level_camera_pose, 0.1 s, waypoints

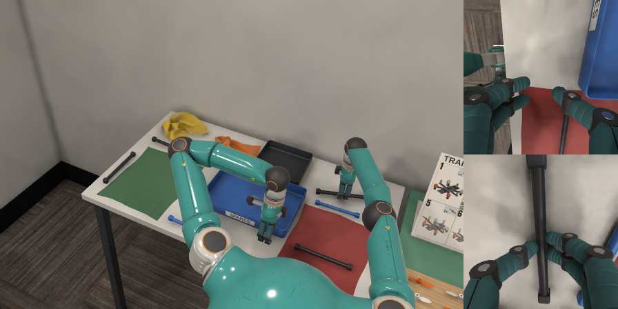R 464 1142 1188, 2 99 11, -13 11 -99, 8, tips 0 -12 146, 12 14 147, -12 14 147. L 166 1068 913, 0 100 1, 44 -1 90, 26, tips 0 22 146, 12 -21 147, -12 -21 146. Base. Camera 1163, 3 64 77, 100 -5 0
R616786547502599511487511401008t500500500i500500500m500500500 L542767478500600501544499590026t500500500i500500500m500500500 B500500500

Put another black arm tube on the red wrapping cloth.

R616786547502599511487511401000t500513494i500490496m500490496 L542767478500600501544499590025t500499500
